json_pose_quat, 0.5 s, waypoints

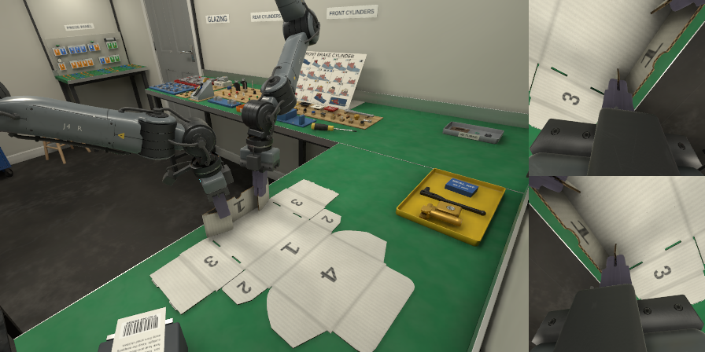R 160 -19 70, 5 13 -99, 92 -40 0, 2. L 162 109 67, 5 -13 -99, -94 -33 0, 2. Base. Camera 651 -334 498, -63 59 -50, 71 70 -6
{"right": {"position": [0.160, -0.019, 0.070], "rotation": [0.041, -0.834, -0.547, -0.060], "gripper": 0.002}, "left": {"position": [0.162, 0.109, 0.067], "rotation": [0.039, 0.815, -0.575, 0.055], "gripper": 0.002}, "base": [0.000, 0.000, 0.000]}

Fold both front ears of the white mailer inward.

{"right": {"position": [0.176, -0.029, 0.067], "rotation": [0.029, -0.924, -0.377, -0.063], "gripper": 0.000}, "left": {"position": [0.179, 0.118, 0.068], "rotation": [0.030, 0.913, -0.402, 0.066], "gripper": 0.001}}
